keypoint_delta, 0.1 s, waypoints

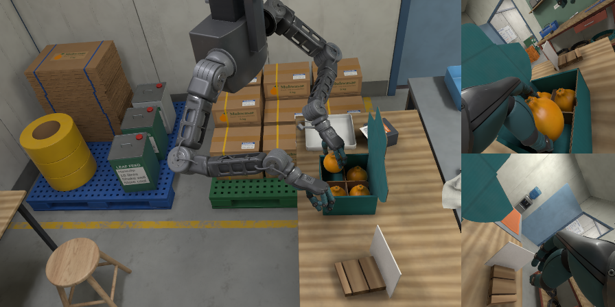R 145 1099 823, 21 91 -36, 88 -34 -33, 14, tips 15 32 124, 24 61 126, 7 61 125, -10 40 66. L 244 1231 1156, 10 98 -16, -53 19 83, 72, tips 15 -3 125, 23 -92 127, 6 -88 126, -10 -43 56. Base. Camera 2227, -10 69 71, 99 15 0

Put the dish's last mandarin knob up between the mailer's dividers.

R501500500496501501504498498t500500500i500500500m500500500r500500499 L500566500506497488493502513t499487500i500500500m500512498r500500500 B500500500
